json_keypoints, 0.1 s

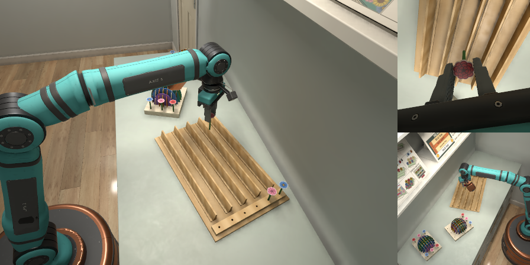R 745 263 189, 0 -1 -100, -58 -81 0, 29. Base. Camera 636 -415 792, 7 70 -71, 100 -8 2
{"arm": {"points": [744.5, 263.8, 309.5, 759.2, 282.8, 189.4, 730.7, 243.0, 189.5]}, "base": [0.0, 0.0, 0.000]}

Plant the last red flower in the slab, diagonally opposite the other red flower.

{"arm": {"points": [713.5, 328.7, 312.0, 728.0, 347.4, 192.0, 698.3, 310.8, 192.0]}}
